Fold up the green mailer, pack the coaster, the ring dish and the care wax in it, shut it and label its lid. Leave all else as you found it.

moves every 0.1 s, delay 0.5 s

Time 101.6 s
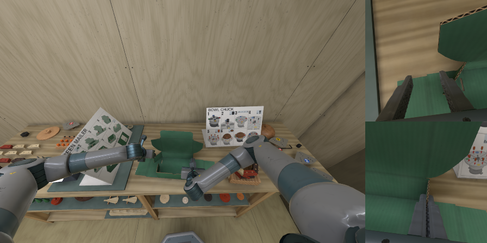C542 R518684357507551585600500491002e584611326 L446683364504588547600499492055e372602293

L529499512
L526499519
L521499520e522498517
L512499514
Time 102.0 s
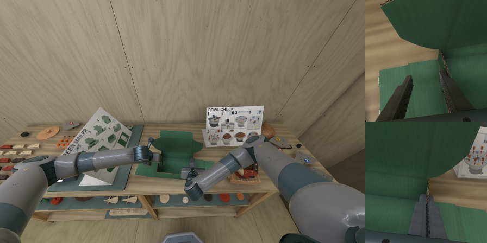C542 R518684357507552585600501491002e584611326 L457683356504590543600500492055e377603297

L501498501
L489494487
L480490478
L475486478501500500500
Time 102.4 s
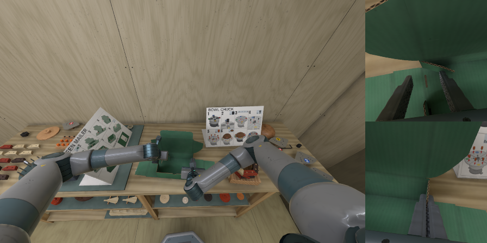C542 R518684357507552585600501491002e584611326 L467683360504591542600500492055e386606302

L476479482502500500500
L481470485503500500500
L493473489
L511495493e506501504
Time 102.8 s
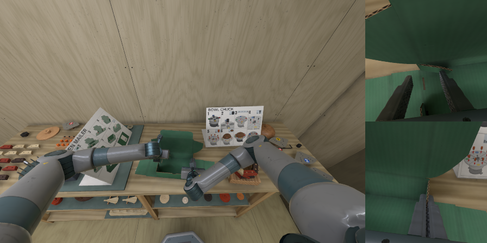C542 R518684357507551585600501491002e583611326 L466682359504591542600500491055e384605302

L521519498e519514507
R502507499 L519534499e520520504
L510538500e514520498
L504538499e509519494
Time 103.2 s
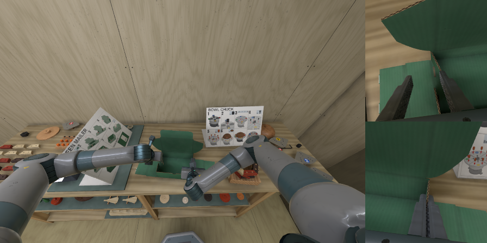C542 R518684357507551585600500491002e584611326 L459674354504589545600500491055e378602298

L501532499e507515494
L501520499
hold
hold
